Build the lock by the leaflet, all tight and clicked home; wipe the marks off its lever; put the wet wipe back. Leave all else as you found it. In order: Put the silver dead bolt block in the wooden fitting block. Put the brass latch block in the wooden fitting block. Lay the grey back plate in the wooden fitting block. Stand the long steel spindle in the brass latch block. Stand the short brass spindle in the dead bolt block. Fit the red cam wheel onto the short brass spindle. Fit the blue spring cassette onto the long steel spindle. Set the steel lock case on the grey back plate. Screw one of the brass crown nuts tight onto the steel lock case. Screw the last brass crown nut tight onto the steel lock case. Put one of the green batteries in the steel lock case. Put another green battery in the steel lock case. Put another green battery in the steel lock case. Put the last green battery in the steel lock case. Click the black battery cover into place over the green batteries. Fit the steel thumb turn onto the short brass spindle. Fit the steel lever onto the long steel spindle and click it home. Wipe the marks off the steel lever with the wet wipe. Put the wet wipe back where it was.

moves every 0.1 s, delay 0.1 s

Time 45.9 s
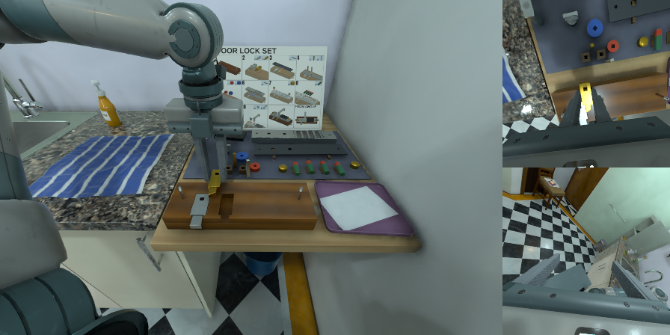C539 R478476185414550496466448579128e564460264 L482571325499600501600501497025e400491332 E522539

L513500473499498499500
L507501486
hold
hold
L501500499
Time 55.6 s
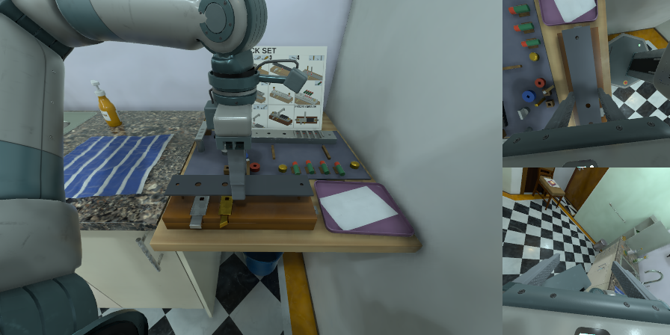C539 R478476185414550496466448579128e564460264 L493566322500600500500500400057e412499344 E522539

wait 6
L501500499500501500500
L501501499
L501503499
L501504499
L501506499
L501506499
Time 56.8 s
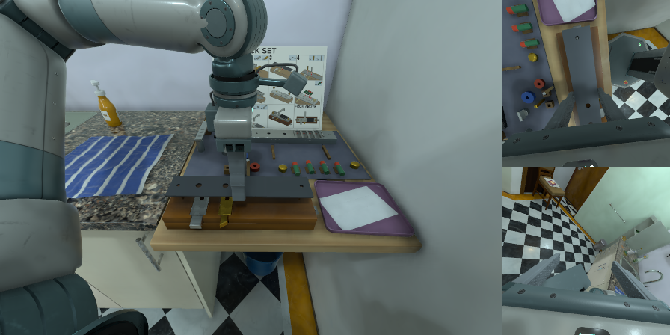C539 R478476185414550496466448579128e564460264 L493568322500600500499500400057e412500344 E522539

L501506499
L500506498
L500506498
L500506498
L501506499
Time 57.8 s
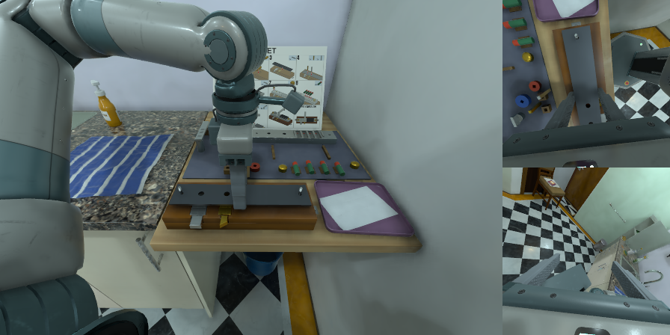C539 R478476185414550496466448579128e564460264 L493574322500600500499500400057e413503346 E522539

L501506498
L501506498
hold
L500501499
hold
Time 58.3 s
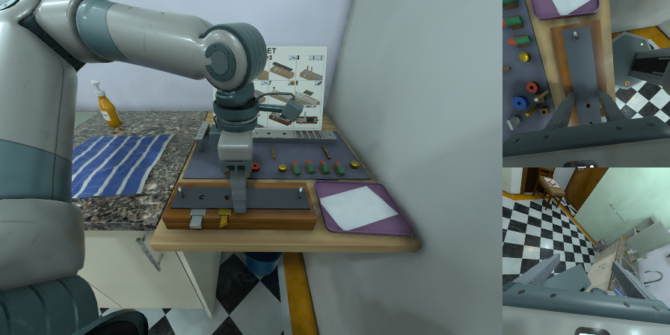C539 R478476185414550496466448579128e564460264 L494576322500600500499500400057e413504347 E522539

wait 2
L501500499
L501499499
L501500499501500500510
L501499499501500500509
hold
L500494499500500500500
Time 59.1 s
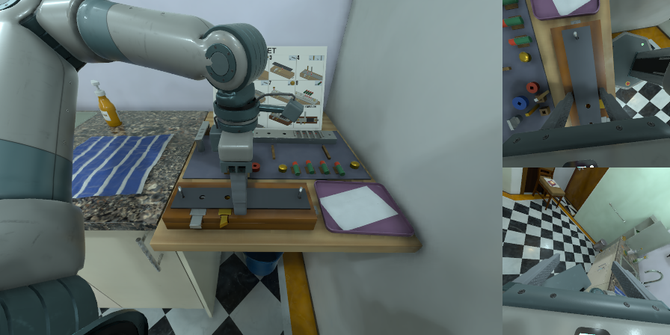C539 R478476185414550496466448579128e564460264 L494576322500600501499501400066e414504347 E522539

L500489501
L502479509500497500500e495493495
L503473521500493500460e494492493
L506475539500488500460e495497496
L507482553500484500485e498503501
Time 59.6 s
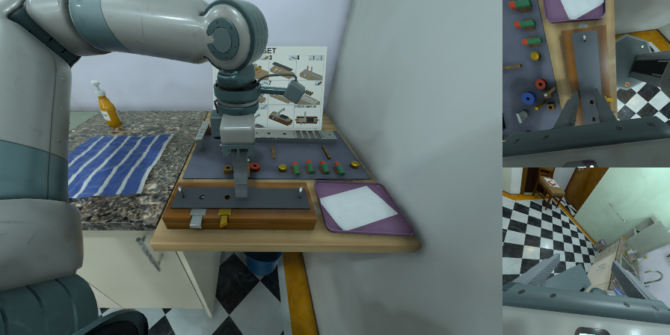C539 R478476185414550496466448579128e564460264 L495568329500600500505500400026e412501345 E522539

L507491559500482500500e501507505
L507497555500483500500e504507506
L505499540501487500500
L504499524501492500500
L502499511
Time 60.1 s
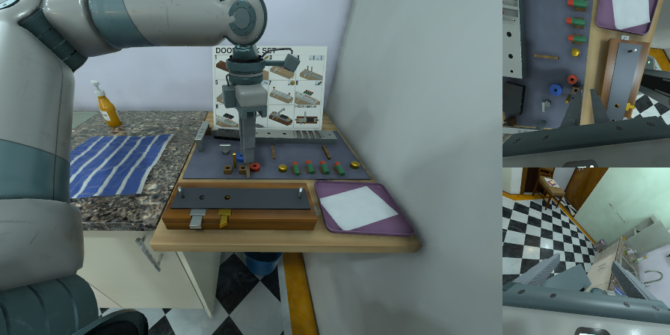C539 R478476185414550496466448579128e564460264 L497566349500600499527499404022e412504347 E522539

hold
hold
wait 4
L501499498
hold
hold
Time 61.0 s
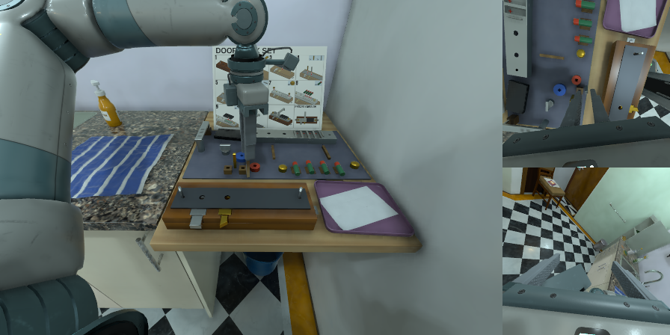C539 R478476185414550496466448579128e564460264 L497567350500600500527500404022e413504347 E522539

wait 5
L501499497500504500500
L501499496500508500500
L501499494500515500500
L500501493501519500500
L500507492501518500500
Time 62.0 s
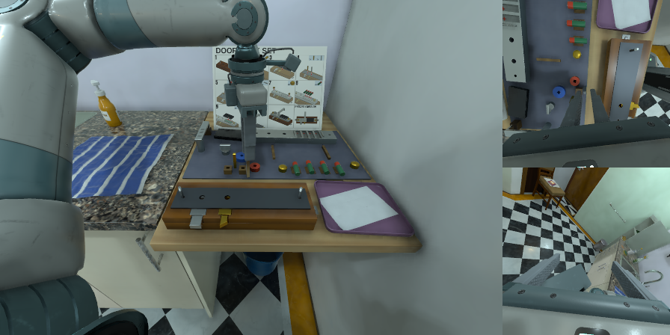C539 R478476185414550496466448579128e564460264 L497567348500600500511500401022e413505348 E522539

L500514493500514500500
L501520495500509501500
L501521498
L500517498
L500517498e500506503
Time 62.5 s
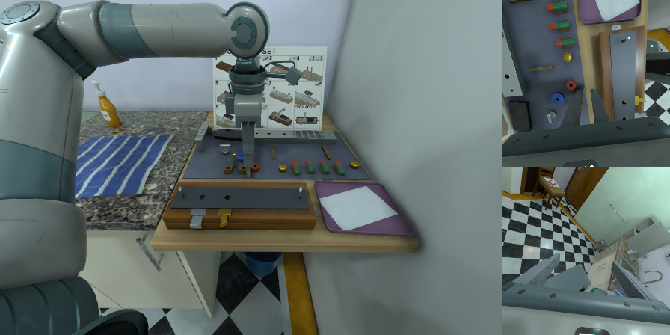C539 R478476185414550496466448578128e564460265 L498571348500600502500502400022e413508350 E522539

L499517500
L499517500498500500478
hold
hold
L498516502498499501500
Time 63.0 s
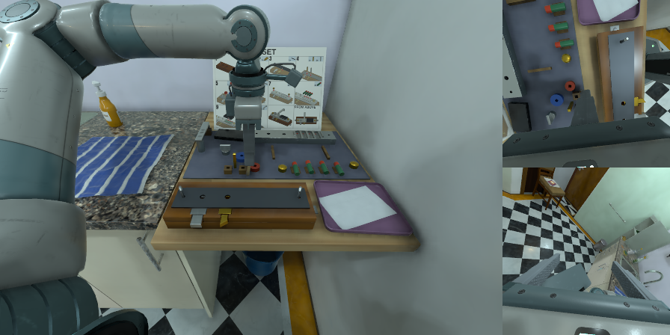C539 R478476185414550496466448578128e564460266 L498571347501600501500501400000e413508350 E522539

L497514504
L498507503
L498488495
L494475483
L489467471501501500500
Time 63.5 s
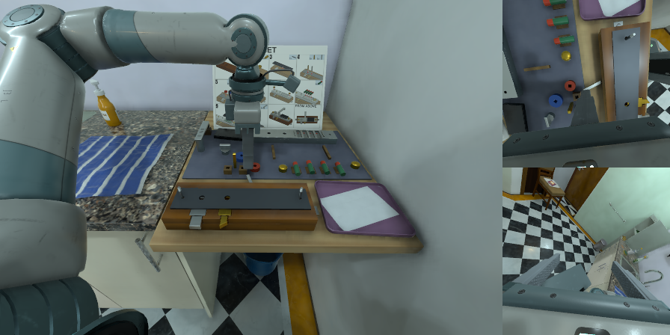C539 R478476184414551496466448579128e564460264 L497572346500600500501500400000e412508349 E522539

L482469457e484481484
L476476447500501500500e480481481
L475487445e481485483
L478494451499501500500e484490486
L486498467
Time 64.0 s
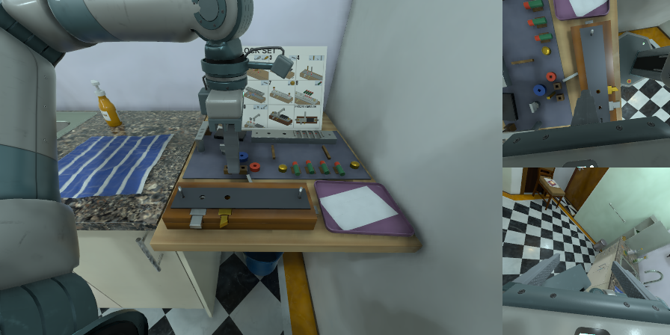C539 R478476185414550496466448579128e564460264 L488563327500600501499501400000e405501342 E522539

L493501481499501501500
hold
L500502496
hold
hold
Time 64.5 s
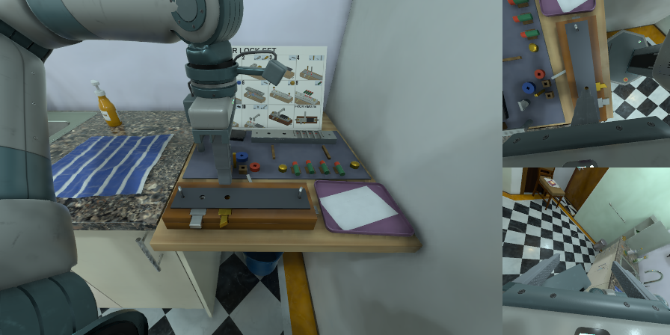C539 R478476185414550496466448579128e564460264 L486564322500600501499501400000e404500341 E522539

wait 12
L500498499
L501497499500498500500
L502496502500492499500
L504497505501484499522
L507498509502474499500
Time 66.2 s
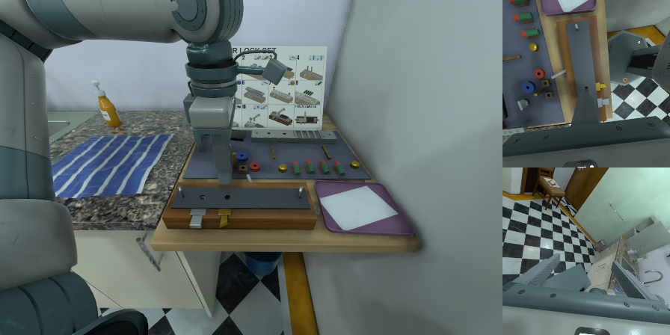C539 R478476185414550496466448579128e564460264 L486563323500600500503500400000e404500341 E522539

L509498512502466499500
L511498514503460498500e505487493
L511498516503457498500e505485492
L511499516503456498500e506484492
L511499516503455498500e508485494
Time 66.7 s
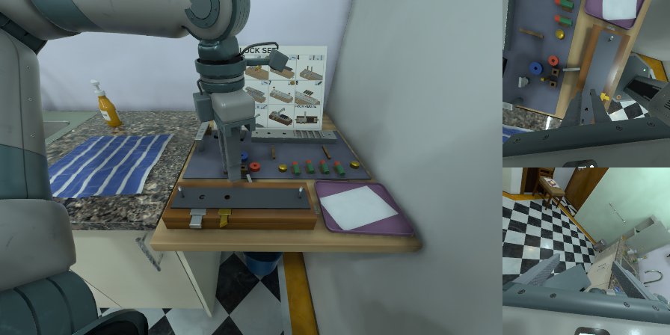C539 R478475185414550496466448579128e564460264 L490563329501600504553503415022e406494338 E522539

L511499516503455498500e510485494
L511499516503456498500e511485494
L511499516503456497500e512484493
L510499516503456498500e513484493
L510502516503455498500e515485494
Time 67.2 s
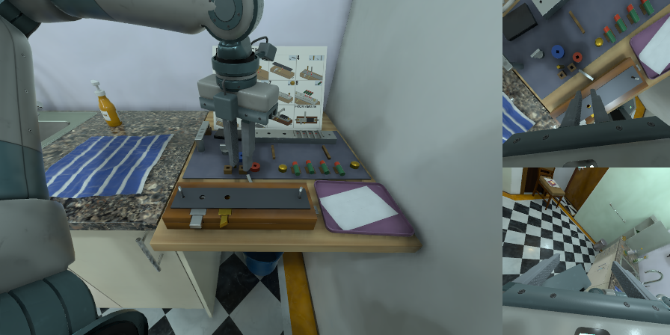C539 R478476185414550496466448579128e564460264 L494563336500600508593503464022e411488335 E522539

L510507516503456498500e517487495
L509518515503459498500e517491499
L508527512502465498500
L506533508502475498500
L504532504501484499500
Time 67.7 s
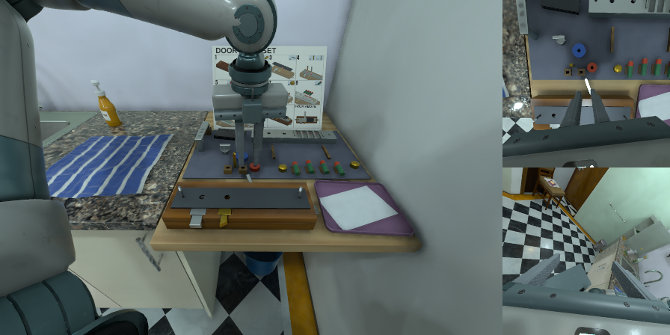C539 R478476185414550496466448579128e564460264 L498569343497599510597501522022e418484335 E522539

L502525501
L501515500
hold
L500502499
hold
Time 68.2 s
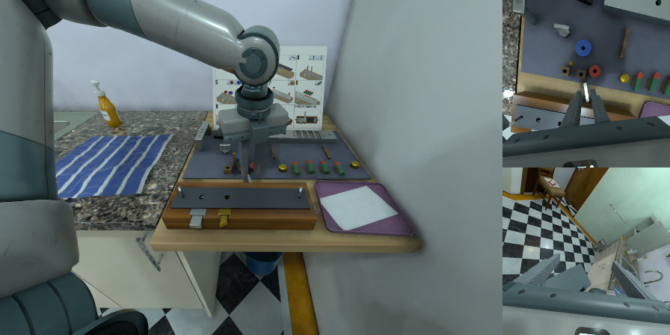C539 R478476185414550496466448579128e564460264 L499578343497599510595500532022e420486337 E522539

hold
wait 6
L500502499
L500506499
L500513499
L501518498501500500500
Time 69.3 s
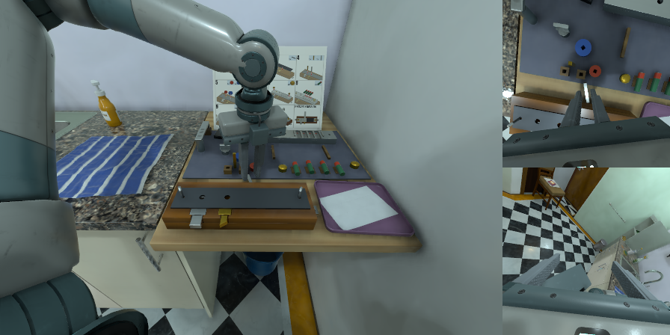C539 R478476185414550496466448579128e564460264 L499580344497599510595500532022e420487338 E522539

L501517499e506503505
L501512499
L500506499
L500502498500500500478
hold
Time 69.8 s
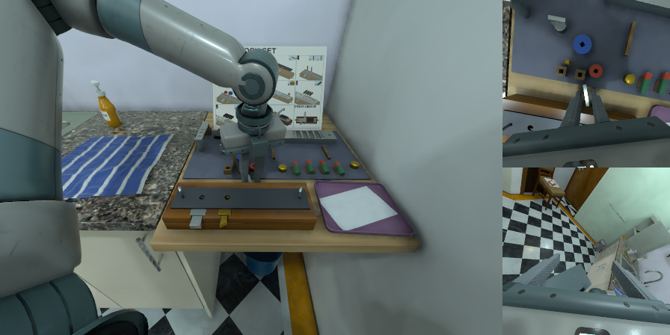C539 R478476185414550496466448579128e564460264 L499585343497599511595500532007e422488340 E522539

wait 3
L500495501
L500489502
L500478502
L500469500
L500468497500503500500
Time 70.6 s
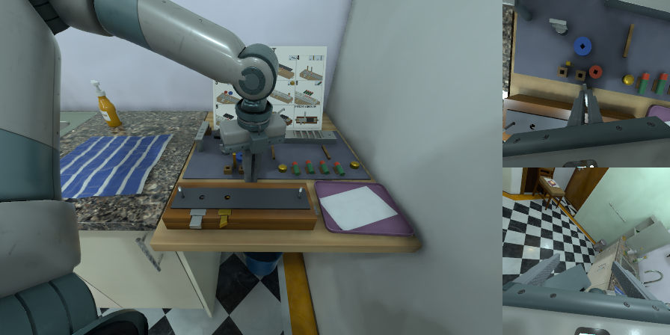C539 R478476185414550496466448579128e564460264 L499581344497599511595500532007e420487338 E522539

L502474495500508500500
L504485491499518501500
L506493488499528502500e501504503
L508497485498537502500e502507506
L509499482498541502500
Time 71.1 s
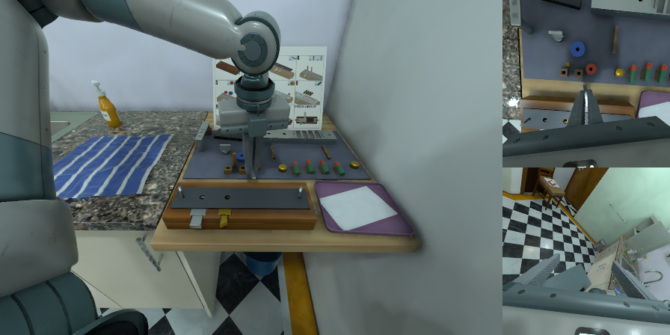C539 R478476185414550496466448579128e564460264 L500573341498599511600501504007e419486337 E522539

L509499481497543502500
L509499481497544502500
L509499481497544502500
L509500481497544502500e507511511
L509500481498544502500e509510510
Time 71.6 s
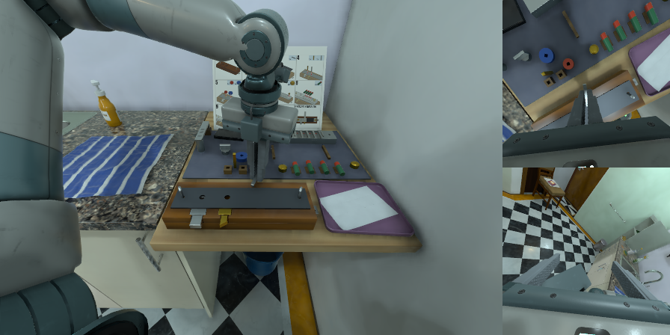C539 R478476185414550496466448579128e564460264 L504573334501600507586503449007e421492342 E522539

L509499481498545502500e510510510
L509499481498545502500e512512511
L509499481497544502500e513512511
L508500481497543502500e514512511
L507499482497540502500e514511510
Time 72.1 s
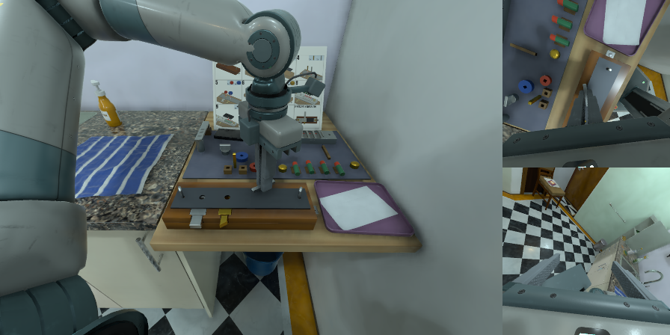C539 R478476185414550496466448579128e564460264 L507573326501600502532502405007e426496346 E522539

L506499486498532501500
L505499490499523501500
L503499494500513500500
L501499496500506500500
hold
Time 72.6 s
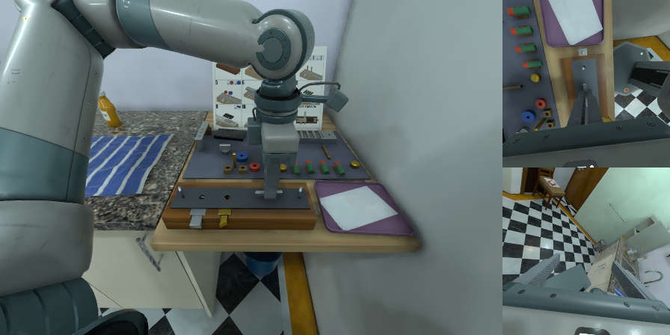C539 R478476185414550496466448579128e564460264 L509573322500600500501500400007e429498348 E522539

hold
hold
hold
hold
L500500500
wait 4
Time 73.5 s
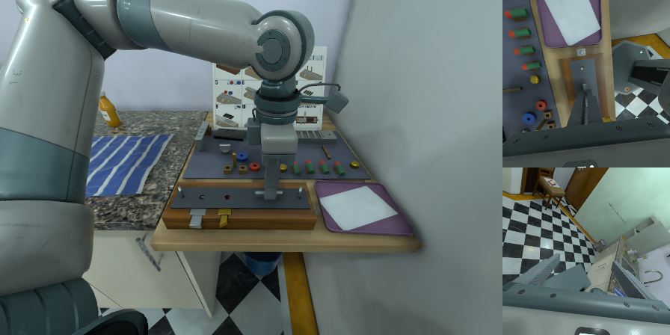C539 R478476185414550496466448579128e564460264 L509573322501600500500500400007e429499348 E522539

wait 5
L500500499
L500501499
L500503499
L500504499
L500504499
hold
hold
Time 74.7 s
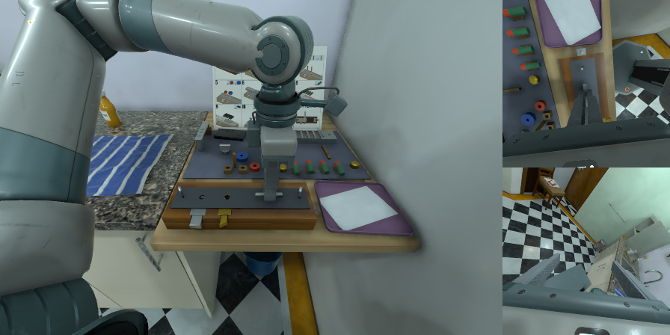C539 R478476185414550496466448579128e564460264 L509575322501600500500500400007e429499349 E522539

hold
L500500498500500500511
hold
hold
hold
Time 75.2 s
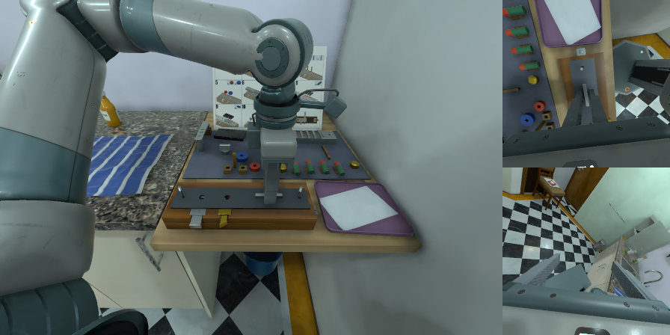C539 R478476185414550496466448579128e564460264 L509575322500600500500500400018e429499349 E522539

hold
L500499499500500499500
L500498499500500498500
L498498499500500493500
L497497499500500488500
L495496499500500484500
L495495499500500481500
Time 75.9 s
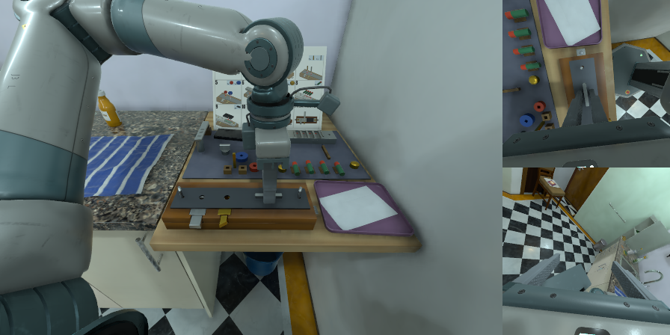C539 R478476185414550496466448579128e564460264 L508575322509600500500500400018e420503349 E522539

L495495499500500480500
L495494499500500480500
L495494499500500480500e446526488
L495494499500500481500
L495495498500500484500
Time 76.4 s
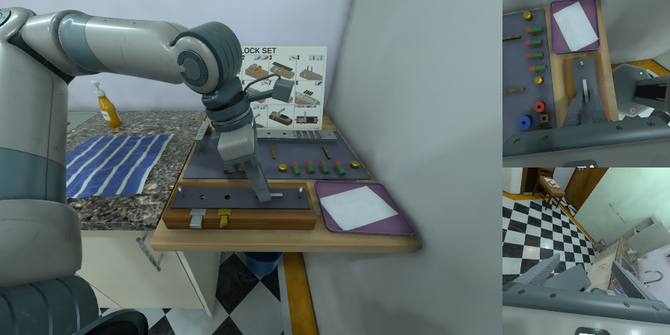C539 R478476185414550496466448579128e564460264 L506573322540592500500500400018e398513345 E522539

L496495498500500488500
L499497499500500493500
hold
L501499499
hold
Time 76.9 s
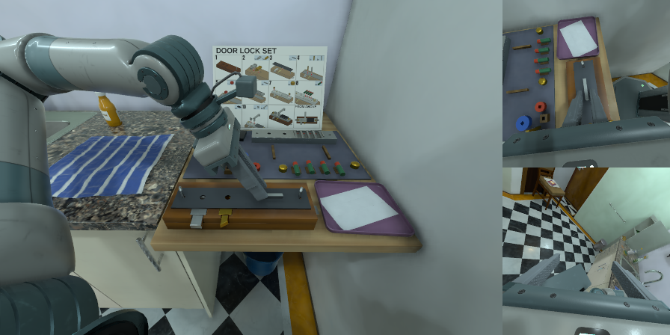C539 R478476185414550496466448579128e564460264 L505572322549587500500500400018e390518342 E522539

hold
hold
hold
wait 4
L502502499
L503504499501500499500
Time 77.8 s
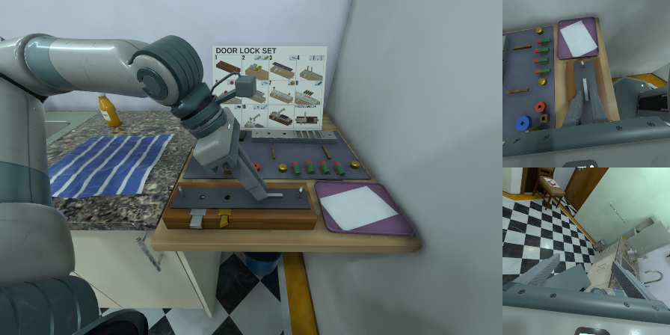C539 R478476185414551496466448579128e564460264 L505572322549587500500500400018e390518342 E522539

L503505498
L502504499
L501503498
L501501499500500500482
hold
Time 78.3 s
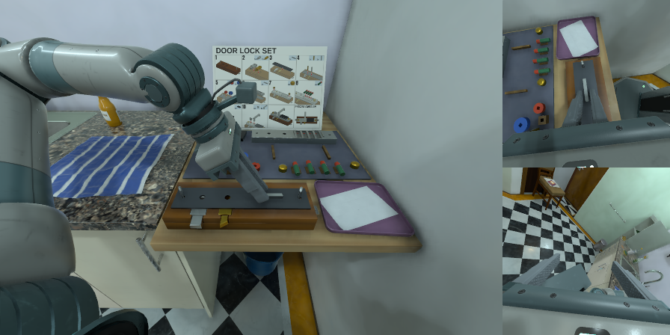C539 R478476185414551496466448579128e564460264 L506574322550586501500501400013e390519343 E522539

hold
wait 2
L500495499
L500490499500500502500
L498480499500500507500
L495474498500500514500
